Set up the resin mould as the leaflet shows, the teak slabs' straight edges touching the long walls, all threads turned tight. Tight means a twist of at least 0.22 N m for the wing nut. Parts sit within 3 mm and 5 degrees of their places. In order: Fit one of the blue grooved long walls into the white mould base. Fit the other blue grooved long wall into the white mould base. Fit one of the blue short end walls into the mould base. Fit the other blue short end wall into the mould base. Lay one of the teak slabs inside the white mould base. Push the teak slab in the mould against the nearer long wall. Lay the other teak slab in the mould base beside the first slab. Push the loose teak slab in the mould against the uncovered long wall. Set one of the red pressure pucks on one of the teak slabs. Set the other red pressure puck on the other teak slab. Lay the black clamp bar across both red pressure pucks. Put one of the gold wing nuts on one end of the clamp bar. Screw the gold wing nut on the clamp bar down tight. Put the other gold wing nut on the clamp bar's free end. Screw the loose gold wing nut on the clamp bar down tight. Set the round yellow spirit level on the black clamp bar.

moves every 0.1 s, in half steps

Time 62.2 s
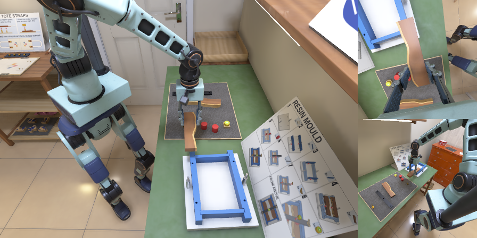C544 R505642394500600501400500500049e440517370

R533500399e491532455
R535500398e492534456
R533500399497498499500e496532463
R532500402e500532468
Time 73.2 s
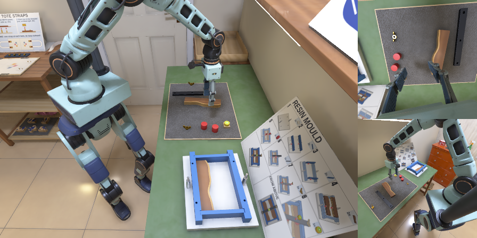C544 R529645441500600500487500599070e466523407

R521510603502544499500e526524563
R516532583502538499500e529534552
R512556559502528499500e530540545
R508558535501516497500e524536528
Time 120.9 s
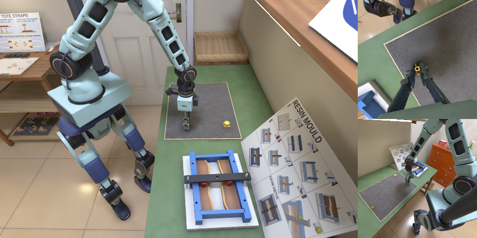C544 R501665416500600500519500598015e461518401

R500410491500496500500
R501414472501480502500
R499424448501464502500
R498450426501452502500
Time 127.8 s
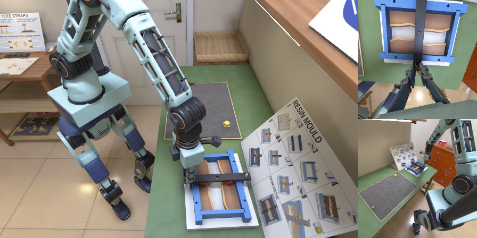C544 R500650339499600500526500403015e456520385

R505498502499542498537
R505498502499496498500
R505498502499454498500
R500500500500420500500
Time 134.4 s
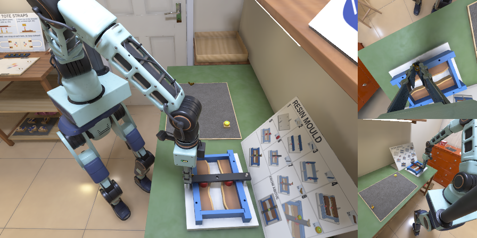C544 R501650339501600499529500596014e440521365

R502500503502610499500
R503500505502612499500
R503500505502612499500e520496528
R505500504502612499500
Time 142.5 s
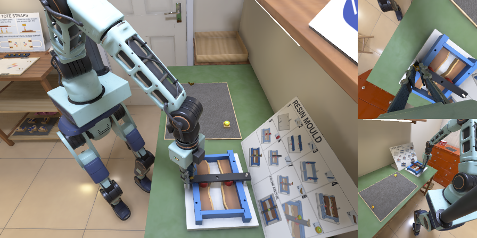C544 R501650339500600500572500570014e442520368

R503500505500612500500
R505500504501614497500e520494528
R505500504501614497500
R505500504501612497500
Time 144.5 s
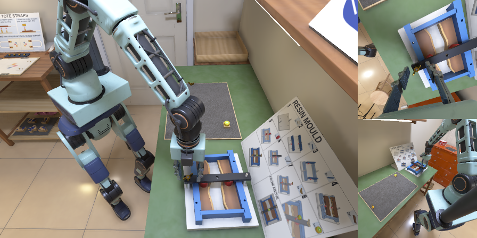C544 R501650339500600499599500487052e449519376

R498500501501390502500e472504463
R500500500500390500500
R498500501500392500500
R498500501498392501500
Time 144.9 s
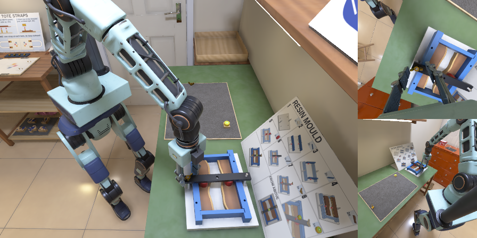C544 R501650340501600500569500572052e443520369

R500502500499392503460
R499502498501390502460
R499500498500398500460
R497500499500436500468
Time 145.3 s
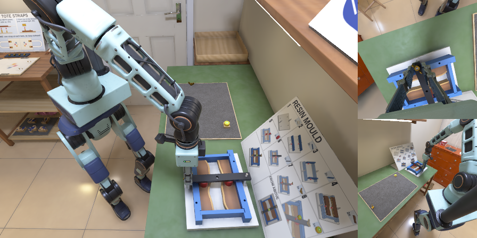C544 R501650339501600500499500600021e438522363

hold
hold
R502500503
R502500503500500500494
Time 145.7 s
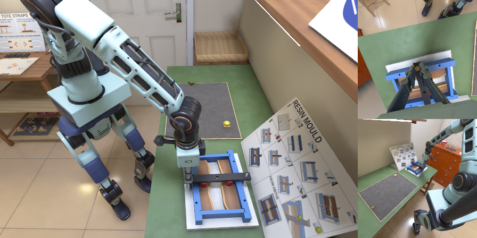C544 R500650339500600500496500600014e438522362

hold
hold
R502500503502548499500
R502500503502594499500e516492521
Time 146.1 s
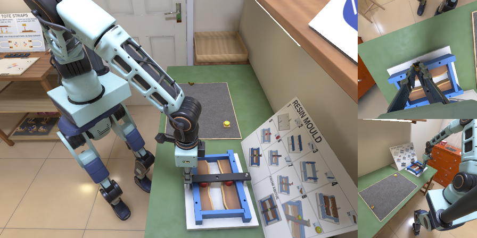C544 R500650339501600500508500600014e439522363

R502500503500610500500
R503500505502612499500
R505500504501612497500
R505500504499614498500
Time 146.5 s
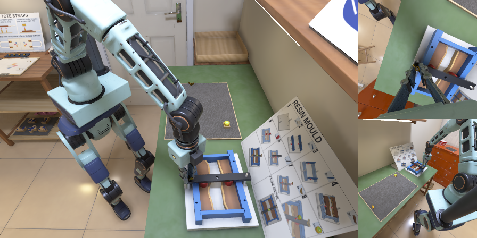C544 R500651339500600500585500553014e443520369

R505500504500614500500
R505500504502614499500
R506500503501610497500
R506500503501612497500
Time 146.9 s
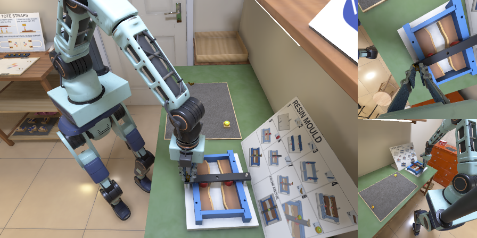C544 R500651339499600500596501473014e449519376

R506500503499612498500e520500528
R505500502499612498500
R505498502501612497500
R505498502501610497500
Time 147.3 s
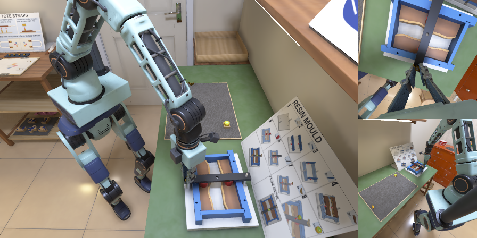C544 R500651339499600500546501411014e454520382

R505498502499592498500
R505498502499568498538
R505498502499516498500
R502500499498462501500
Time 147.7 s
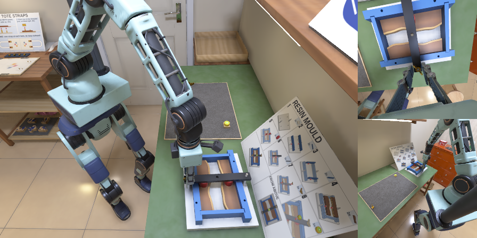C544 R501651339499600500518500402034e457520385

R500500500498422501500
R500500500500400500500
R500500500500390500500
R500500500500392500500
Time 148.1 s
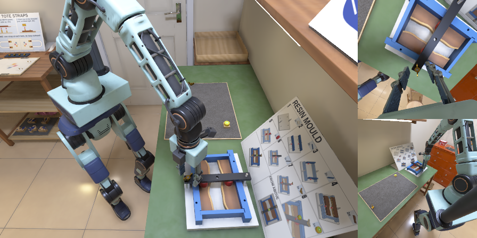C544 R501651339500600499580500440052e453520381

R500500500500390500500
R500500500500390500500e473500464
R500500500498390501500
R498500501498392501500
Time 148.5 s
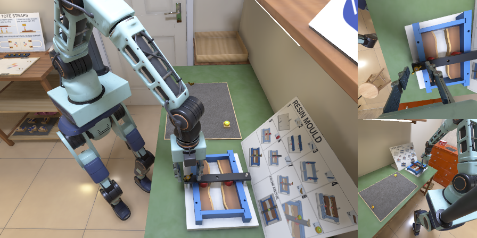C544 R501650339500600499598500518052e447519374

R498500501501390502500
R497500499501390502500
R499502498500390500500
R498500501498390501460e472510465
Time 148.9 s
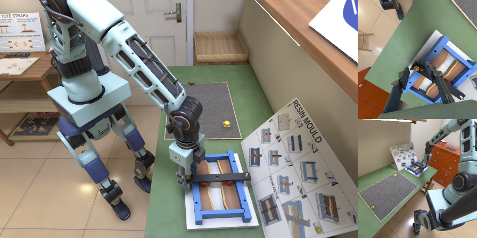C544 R501651339501600500553500585052e442520367

R498500501499392503460
R500502500501396502460
R500502500500436500469
R500500500500478500500
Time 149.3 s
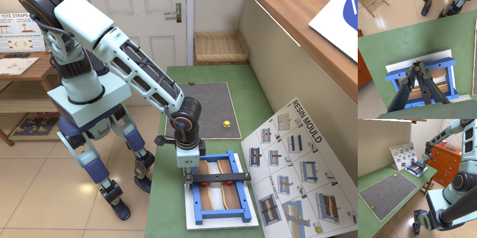C544 R501651339501600500496500600014e437523361

hold
hold
R499498503502548499494
R500498504502594499500
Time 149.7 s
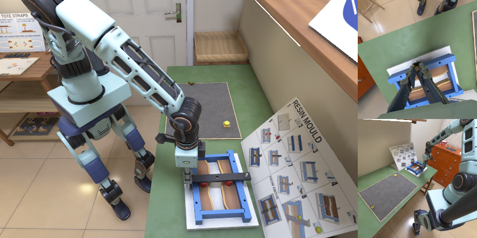C544 R501651339501600500519500598014e438522362

R502498503500610500500
R502498503500612500500
R503498505502614499500
R503498505501614497500
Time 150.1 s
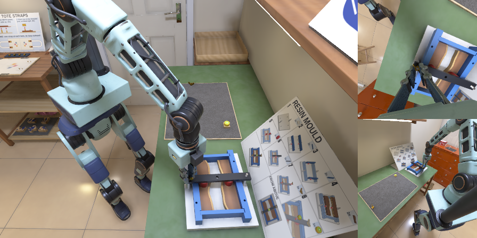C544 R501651339500600500584500553014e444520369

R503498505501612497500
R505498504502614499500e523496529
R505498504502612499500
R505498504501614497500
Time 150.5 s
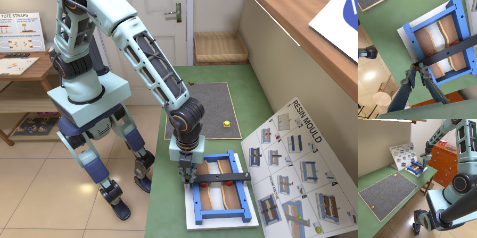C544 R500651339499600500596500474014e449520375

R506498503499614498500
R506498503499614498500
R506498503501612497500
R506498503501610497500e519502526
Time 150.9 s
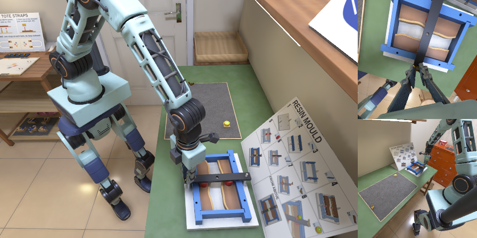C544 R500651339499600500546501411014e454520382

R506498503499594498500
R508498502499566498538
R508498502499514498500
R505498502499462498500
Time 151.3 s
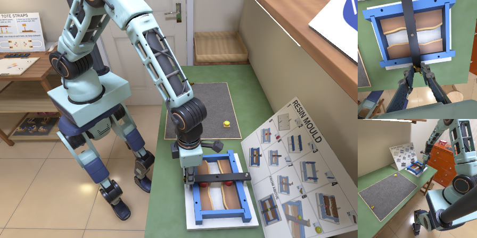C544 R501651339499600500519500402030e457521385

R499498498500424500500
R499498498498402501500
R500500500498392501500
R501500502500392500500
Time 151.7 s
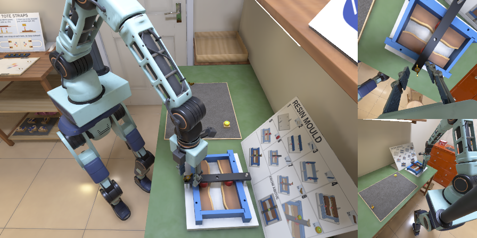C544 R501651339500600499580500440052e453520381

R500500500500390500500e472500465
R500500500500392500500
R498500501499390503500
R498500501499390503500
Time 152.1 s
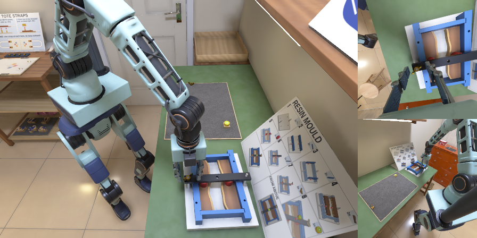C544 R501651340500600499598500519052e447520374

R498502501501390502500
R497502499500392500500
R500500500500388500500
R500500500501390502460e472510463
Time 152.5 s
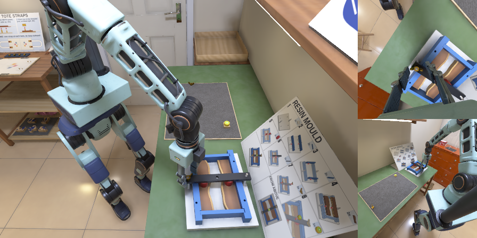C544 R501651340501600500553500585052e442521368

R499500498501392502460
R499500498500398500460
R498500501500436500465
R499500503500478500500
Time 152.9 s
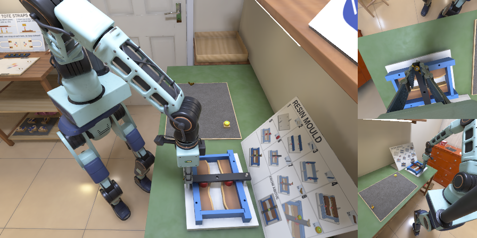C544 R501651339501600500496500600015e438523361

hold
hold
hold
R501500502500502500494
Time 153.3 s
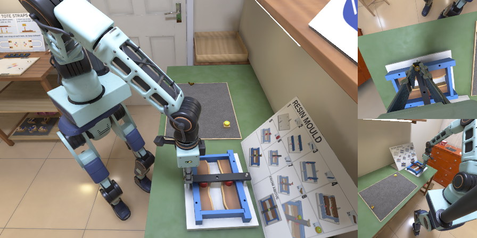C544 R501651339501600500495500600014e437523361

hold
hold
R502500503500546500500
R502500503502592499500
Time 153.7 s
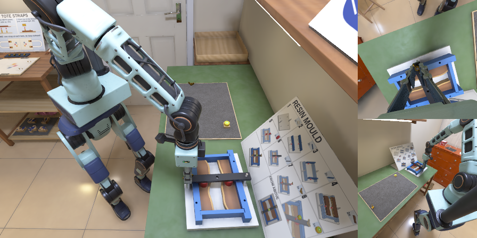C544 R501651339500600500519500598014e439522363

R502500503502610499500
R502500503502612499500
R503500505500614500500e523492529
R505500504499608498500
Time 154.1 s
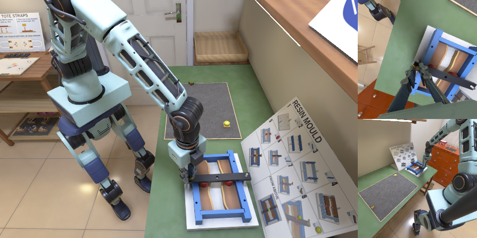C544 R500651339500600499585501553014e444520369

R505500504501584497500
R505500504501560497500
R505500504502550499500
R505500504502548499500
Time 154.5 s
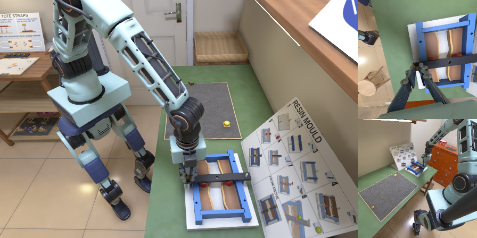C544 R500651339500600499600501509014e447520373

R505500504501546497500
R505500504499546498500
R506500503499548498500
R506500503502548499500
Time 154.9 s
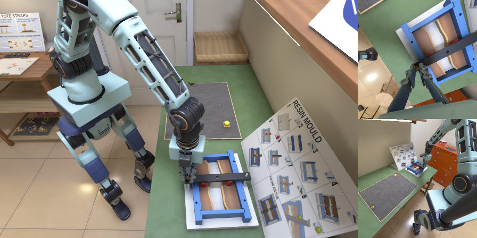C544 R500651339499600499597501475014e449519376

R506500503501546497500
R506500503501548497500
R506500503501548497500
R506500503499546498500
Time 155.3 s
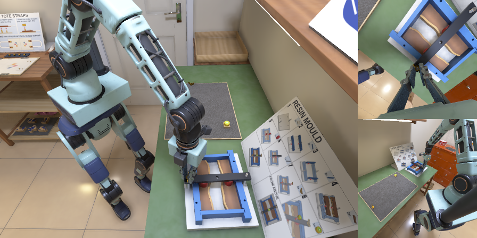C544 R500651339499600500585500447014e451520378

R506500503499548498500
R506500503501548497500
R506500503502536499500
R500500500500500500500
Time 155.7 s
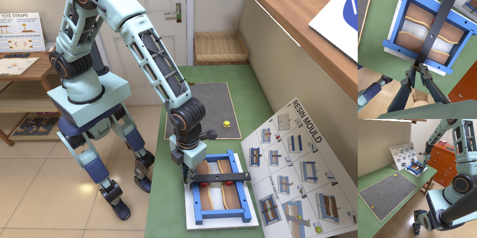C544 R500651339499600500566500424014e453520381

hold
hold
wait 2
R500500500500502500500
R503500501500514500500
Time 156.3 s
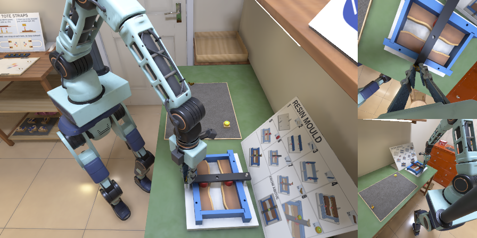C544 R500651339499600499568500427014e453520381

R505500502502524499500
R505500502501518497500
R505500502499510498500
hold
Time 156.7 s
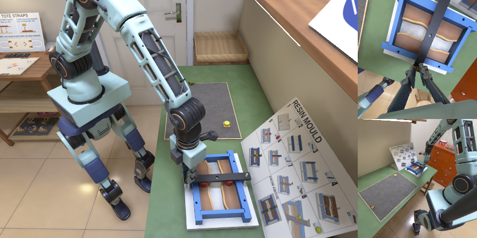C544 R500651339499600500561500421014e454520382

hold
R500500500500500500500
hold
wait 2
R500500500500500500520
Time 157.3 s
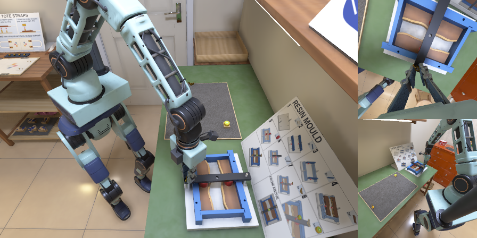C544 R500651339499600500561500421014e454520382

hold
hold
R500500500
hold
